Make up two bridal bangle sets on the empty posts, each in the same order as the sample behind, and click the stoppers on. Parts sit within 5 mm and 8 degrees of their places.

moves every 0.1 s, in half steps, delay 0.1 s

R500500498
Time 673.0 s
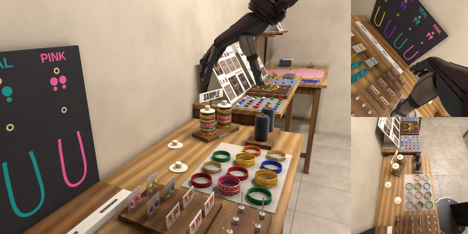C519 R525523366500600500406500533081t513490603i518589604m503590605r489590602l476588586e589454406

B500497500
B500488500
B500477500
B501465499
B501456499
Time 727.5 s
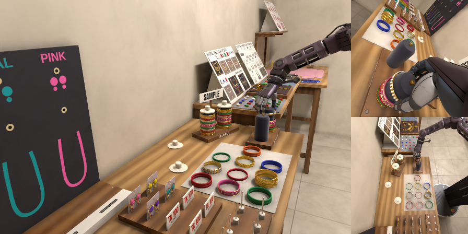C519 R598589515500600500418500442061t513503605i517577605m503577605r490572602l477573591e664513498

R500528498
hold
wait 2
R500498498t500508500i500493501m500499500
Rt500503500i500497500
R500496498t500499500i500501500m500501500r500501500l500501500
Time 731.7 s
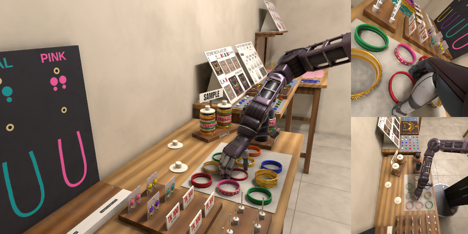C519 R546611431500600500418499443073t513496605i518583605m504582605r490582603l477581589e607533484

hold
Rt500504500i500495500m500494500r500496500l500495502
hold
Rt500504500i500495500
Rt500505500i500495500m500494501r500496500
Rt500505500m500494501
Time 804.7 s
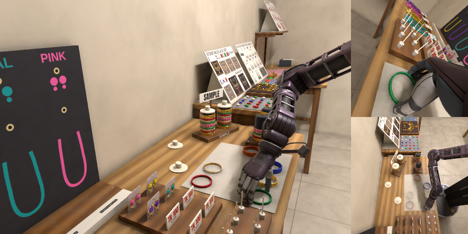C519 R554611400499600500418499443066t512500604i518576605m503581605r489578602l477577591e603548472

Rt501506501i500496501m500497501r500495500l500497501
Rt501511501i500493501m500496501
Rt501513501i500492501m500495501
hold
R502494502i499492500
R505472506
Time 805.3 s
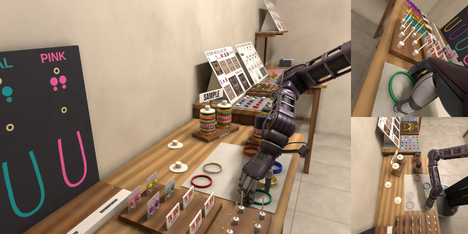C519 R554611400499600500418499443064t512502605i518576606m503581605r489572602l477574592e603548472

R508446525i499491500
R519430552
R527430578e543430570
R533436591
R534444599
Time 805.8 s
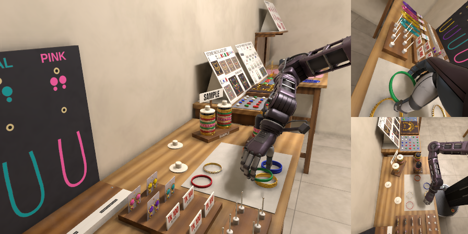C519 R558597412500600500418500443061t512503605i517576605m503576606r489572602l477574592e607539481

R536450601
R536456603
R536458605
R536460609
R536462607
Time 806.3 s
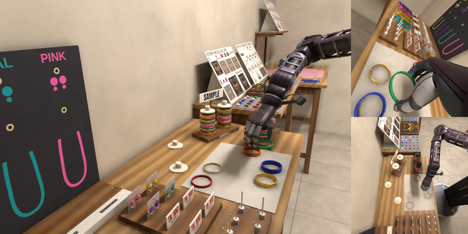C519 R567586438500600500418500443061t512503605i517576605m503576606r489572602l477574592e628523496

R536466609
R536468607
R538472609
R538474609
R536478609
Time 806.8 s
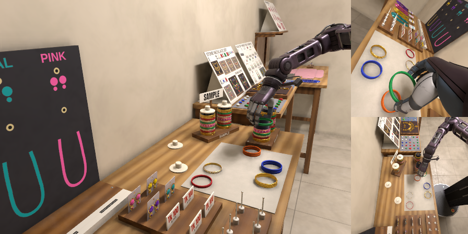C519 R576578466500600500418500443061t512503605i517576605m503576606r489572602l477574592e652513499

R536484607
R531494595
R525504576
R514508547
R508504521
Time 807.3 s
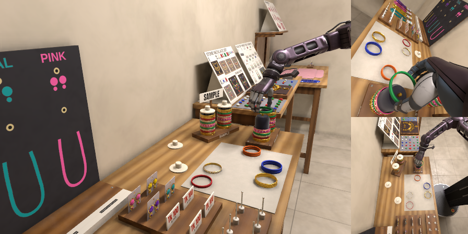C519 R584576489500600500418499443061t512503605i517576605m503576606r489572602l477574592e663511498

hold
R500500498
hold
R498504496
R500522498
R500544498
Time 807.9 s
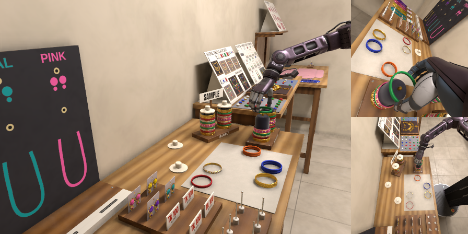C519 R584577491500600500418500443061t512503605i517576605m503576606r489572602l477574592e664511498

R500562498t499511500i500490500r500499500l500499500
R498566498
R500560496
R500546498
R500528498t502511500
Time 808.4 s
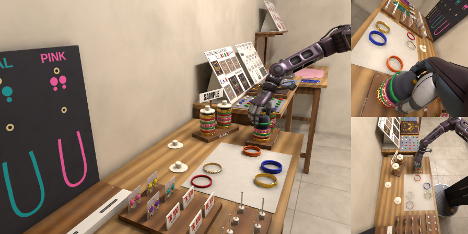C519 R584590491500600500418500443061t511503605i518576605m503576606r489571602l477573592e659514499

Re490498503
hold
hold
hold
hold
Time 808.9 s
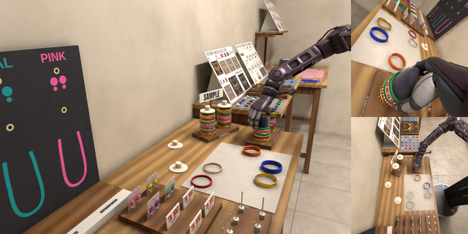C519 R584594491500600500418500443062t512502605i518577605m503576606r489571602l477573592e657515499

Rt501505500i500495500
R500498498t500499500i500499500
R500496498t500498500i500502500m500502500r500502500l500501500
R500492498t500496500i500504500m500505500r500505500l500503499
R500472498t500496500i500505500m500506500r500506500l500504499
R500448496m500504500r500507500l500506498
R491426491r500507500l500507497
R480418480t501499500
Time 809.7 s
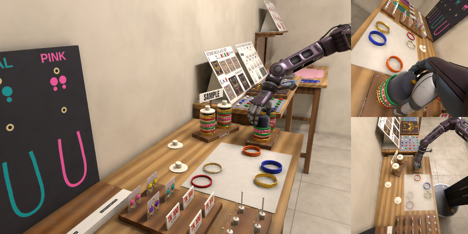C519 R584587491500600500418500443072t512497604i518582605m503582606r489578603l476578591e659513499

R452432458
R430456436
R412486422
R406506419e404500505
R408524420e395504498
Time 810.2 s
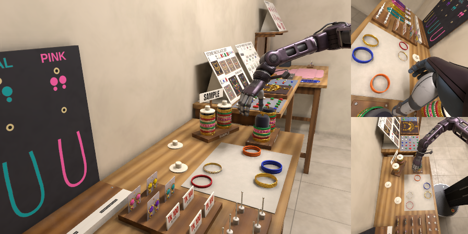C519 R569576478500600500418500443073t513496604i518582605m503582606r489582603l477580590e652512499

R410534422e393508490
R414544422
R414550424
R417554426
R419558427
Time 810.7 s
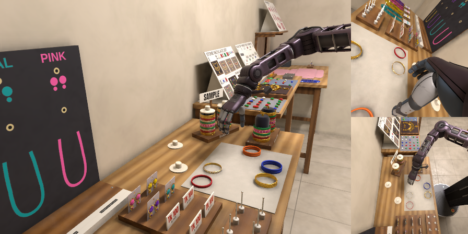C519 R547585459501600500418501443073t513496604i518582605m503582606r489582603l477580590e625515496

R421560429e405534449
R425562433
R438552444
R454540458
R476522478
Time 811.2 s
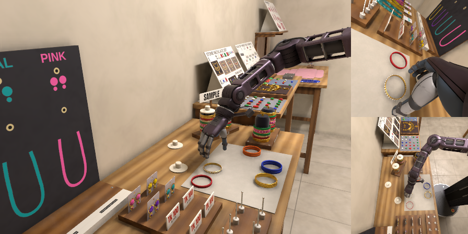C519 R529599443501600500418501442073t513496604i518582605m503582606r489582603l477580590e602524484

hold
R500500500
hold
hold
R502522500
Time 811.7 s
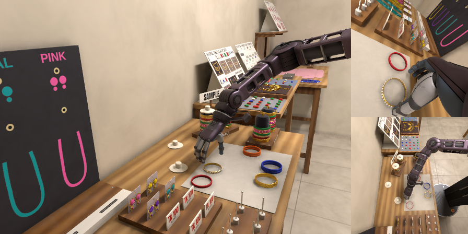C519 R527601442500600500418500443073t513496604i518582605m503582606r489582603l477580590e599526480

R504546502
R504554502
R502544500
R500526498
hold
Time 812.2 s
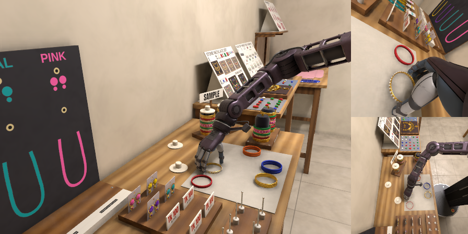C519 R527611442500600500418500443073t513496604i518582605m503582605r489582603l477580590e599532478

Rm500501500
hold
Rm500502500
Rt500505500i500494500m500495500r500496500l500497501
hold
R502502498t500505500
Rt500505500i500496500m500494500r500496500
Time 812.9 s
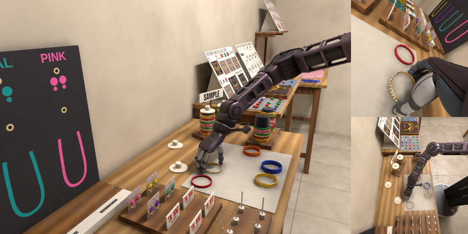C519 R527611442499600500418499443068t513499604i518578605m504580605r489579603l478575591e599533478

Rt500502500i500498500m500499500r500493500l499500500
Rt500507501i499496501m500499501
Rt500511501i499494501m500499501
Rt501514501i499492501m500498501
R504492500t501512500m500497500
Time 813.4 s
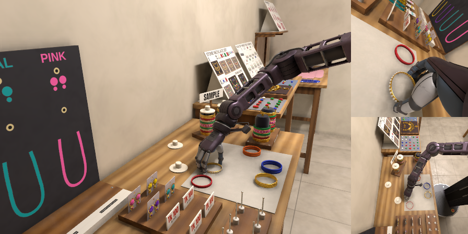C519 R527611442499600500418500443063t512502605i518577606m504578605r489572603l477572593e599533478

R506472501i500491500e501472512
R515446511t501509500i500490500l500501499
R535428527t500510500
R554426543
R567432554
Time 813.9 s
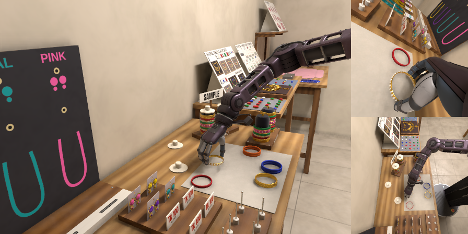C519 R530602445500600500418500443061t513503605i518577605m504576605r489572603l478571593e602526483

R574438559
R578444561
R578448563
R580452565
R581456567e601472527
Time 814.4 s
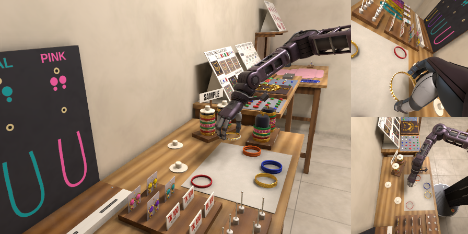C519 R548588460499600500418500443061t512503605i518577605m504576605r489572603l478570593e623517495

R583458567
R583462567
R583466568
R583472568
R583480568
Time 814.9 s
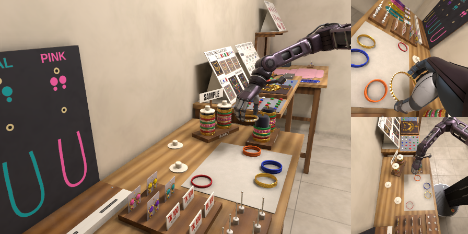C519 R568578477499600500418500443061t512503605i518577605m504576605r489572603l478571593e648512500

R572490559
R555502547
R533506529
R515506513t502510500
R504502502
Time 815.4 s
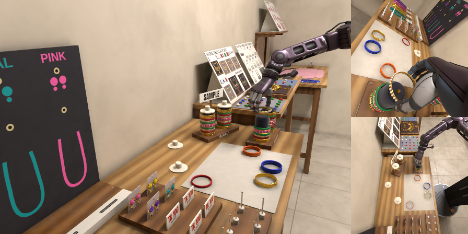C519 R584576490500600500418500443061t512503605i518577605m504576605r489572603l478571593e663511498

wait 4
R498498498
hold
hold
hold
R500520498
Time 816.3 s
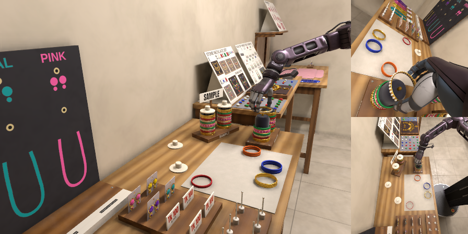C519 R584576491500600500418500443061t513503605i518577605m504576605r489572603l477572593e664511498

R500542498t500511500
R498558498
R498560498
R500552496
R500540498
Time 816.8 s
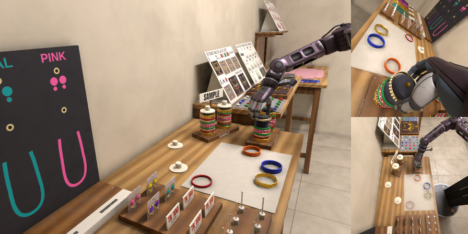C519 R584586491500600500418500443061t513503605i518577605m504576605r489572603l477572593e660513498

R500522498
R500508498
hold
hold
hold
Rt500508500i500493500l499503499
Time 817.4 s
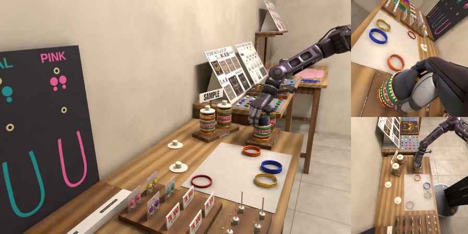C519 R584592491500600500418500443061t513503605i518577605m504576605r489572603l477572593e658515499

R500498498t500503500i500498500l500501500
R500496498t500499500i500501500m500501500r500501500
R500492498t500497500i500503500m500504500r500504500l500503499
R500474498t500495500i500505500m500506500r500506500l500505498
R498452496t500495500i500505500r500510500l500508497
R491434489i500503500
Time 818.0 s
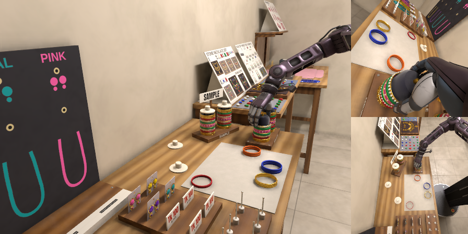C519 R584590491500600500418500443067t512500604i518580605m504579605r489575603l478574592e659514499

R480432476
R455446454l499505498
R433466432e445492509
R420486419e423492509
R416500416
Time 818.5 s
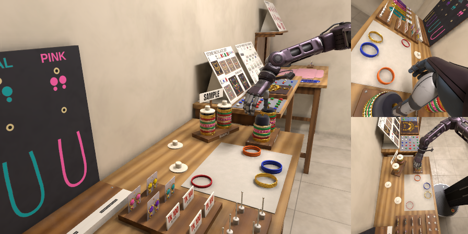C519 R576576483500600500418500443074t512496604i518583605m504582605r489583603l477582589e656512499

R418512415
R418518415
R420524417
R422528417
R422532419
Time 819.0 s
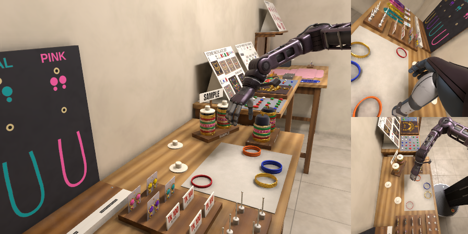C519 R556579463501600500418501443074t512496604i518583605m504582605r489583603l477583589e632513498

R422534419e398516461
R422538421
R424540421
R424542421
R424544423
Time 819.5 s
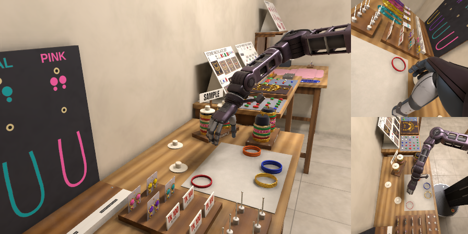C519 R536588443501600500418501442074t512496604i518583605m504582605r489583603l477583589e607518488

R427546425
R431546428
R442538441e445530431
R458530458
R478516478
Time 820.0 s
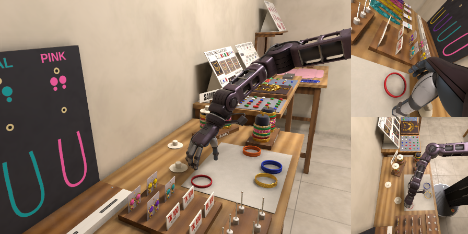C519 R519599425501600500418501442074t512496604i518583605m504582605r489583603l477583589e589527470

hold
R500500498
hold
hold
R502522500
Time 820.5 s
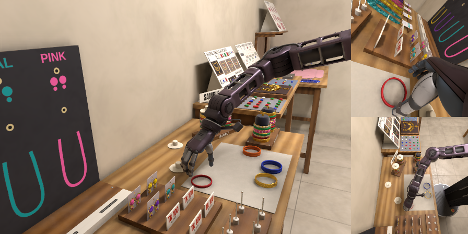C519 R516601422500600500418500443074t512496604i518583605m504582605r489583603l477583589e586529466

R504546500
R502554500
R500544498
R502526498
R502510498
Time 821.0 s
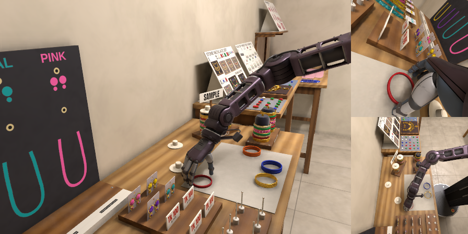C519 R516610423500600500418500443074t512496604i518583605m504582605r489583603l477583589e587535463

hold
hold
Rt500505500i500495500m500494501r500496500l500496502
hold
Rt500505500i500495500l500496502
Rt500505500i500495500m500494500r500496500l500496501
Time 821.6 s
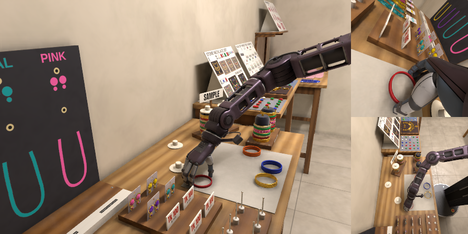C519 R516611423499600500418499443067t512500604i518578605m503581605r489579603l477579590e587536463

Rl500497501
Rt500501500i500499500r500496500
Rt500503500i500498500m500500501r500495500l500498501
Rt501508501i499496501m500500501
Rt501513501i499493501m500498501
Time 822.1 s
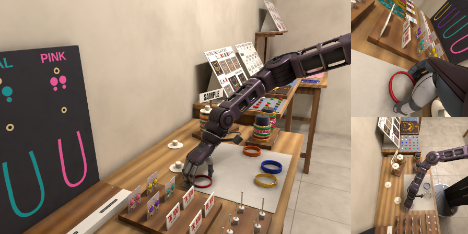C519 R516611423500600500418499443064t512501604i518577605m503578605r489574603l477575592e587536463

Rt501514500i499492500
R502500500m500497500
R504482502t500512500
R511458509i500489500m500496500l500499500
R531434529e521446556
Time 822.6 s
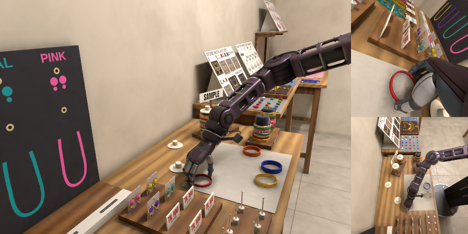C519 R516609423500600500418500443061t513504605i517578605m503577605r490572603l477574592e587535464

R553428549e541438576
R570432564
R577440571
R582446577
R582452577
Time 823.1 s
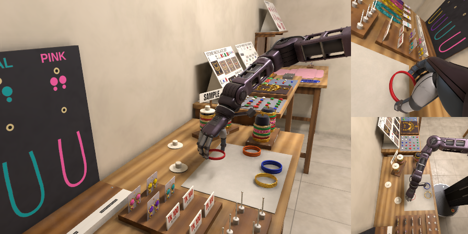C519 R530593437499600500418500443061t512504605i518577605m503576605r489572603l477573592e598523481

R584456576e598464561
R584458578e601466553
R586462580e605470544
R584464582
R584466582
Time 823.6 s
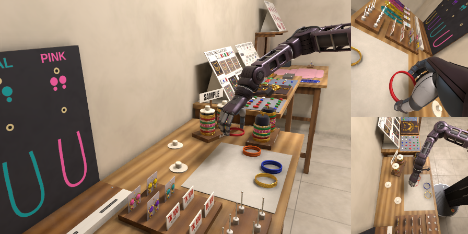C519 R551583457499600500418500443061t512504605i518577605m503576605r489572603l477573592e622514495

R584470580
R586472580
R586476582
R584480582
R582488581
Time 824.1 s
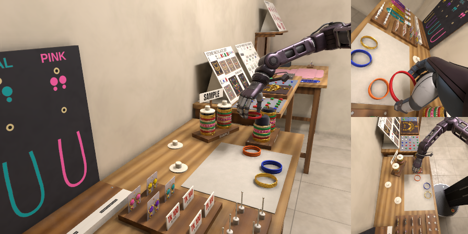C519 R571576478500600500418500443061t512504605i518577605m503576605r489572603l477573592e649512500

R567498566
R549506548
R527506526
hold
hold
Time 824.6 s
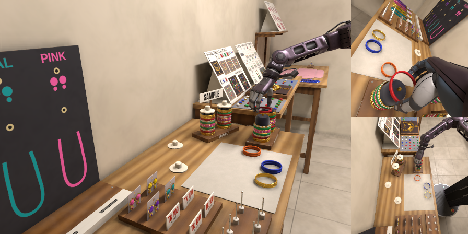C519 R584576491500600500418500443061t512504605i518577605m503576605r489572603l477573592e664511498

hold
R498518498
R500536498
R500552498
R500554498
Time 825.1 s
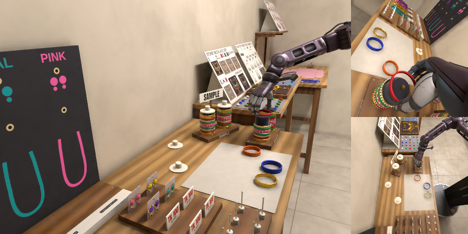C519 R584581491500600500418500443061t512504605i518577605m503576605r489572603l477573592e663512498

R500546498
R500534498
R500518498
hold
R500500498
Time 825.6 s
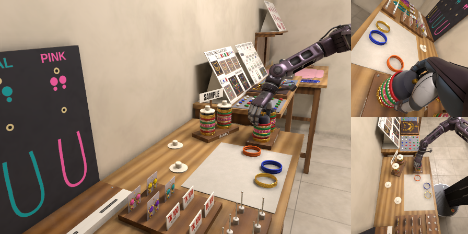C519 R584590491500600500418500443061t512504605i518577605m503576605r489572603l477573592e659514499

hold
Rt502511500m499499500
Rt501506500i500495500m500499500
R498498498t499500500i500500501m501500500
R498496498t499498500i500502500m500502500r500502500l500501500
Rt500496500i500504500m500505500r500505500l500503499
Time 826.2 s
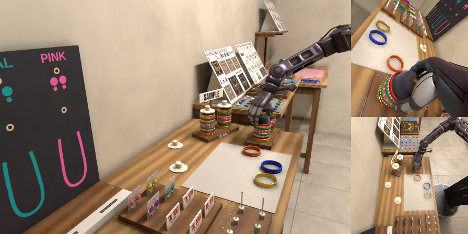C519 R584590491500600500418500443062t512502605i518578605m504577605r489572603l477573592e659514499

R500484498t500494500i500505500m500506500r500510500l500508497
R502464498t501495500m500504500r500509500l500508497
R499448488i500501500
R493444469l500503499
R485454443
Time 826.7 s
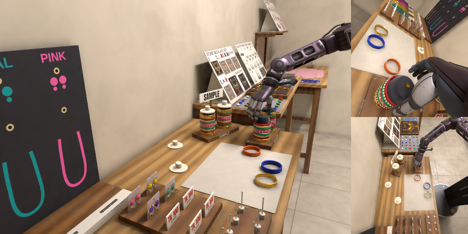C519 R584582490500600500418500443074t513496604i518583605m503582605r489582603l476582589e661513498

R476472416
R472494396
R469508386e453502509
R471520386e438502508
R469524388
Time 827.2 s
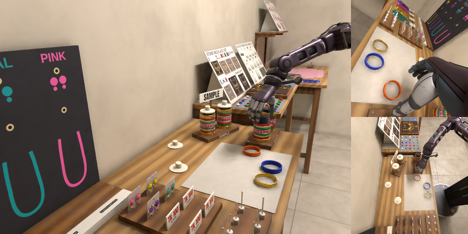C519 R578579468500600501418500443074t513496605i518582605m503582605r489583603l477583589e657512499

R472530390
R472534392
R472540394
R472544394
R474546396
